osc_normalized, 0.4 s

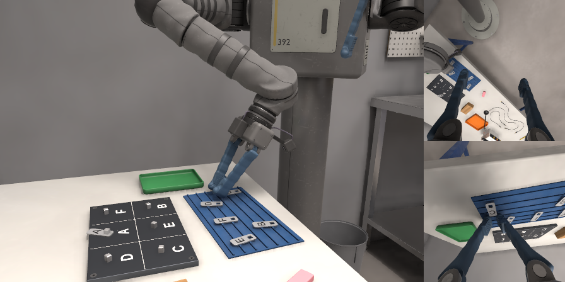R 475 -72 822, 40 -36 -84, 67 74 0, 12. L 400 222 1108, 0 0 -100, 11 99 0, 124. Camera 1123 240 1128, -86 -44 -27, -45 89 0

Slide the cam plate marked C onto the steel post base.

[-0.025, 0.024, 0.029, 0.000, 0.000, 0.000, 0.80, 0.000, 0.000, 0.000, 0.000, 0.000, 0.000, -1.00]
